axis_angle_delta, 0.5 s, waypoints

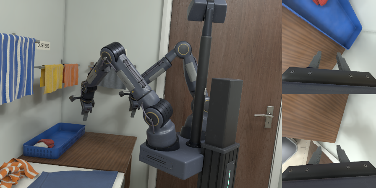R 444 -17 213, 44 -28 -86, 75 -41 52, 44. L 596 228 187, 45 -22 -86, 81 -31 50, 44. Base. Camera -678 1130 552, 67 -73 -13, -73 -68 8

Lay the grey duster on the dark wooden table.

right position: 3.7 0.4 2.2; rotation: -0.48 -0.73 -0.48 25.0
left position: 3.0 -6.5 4.4; rotation: -0.23 -0.41 -0.88 34.9
base: 0.0 0.0 0.0
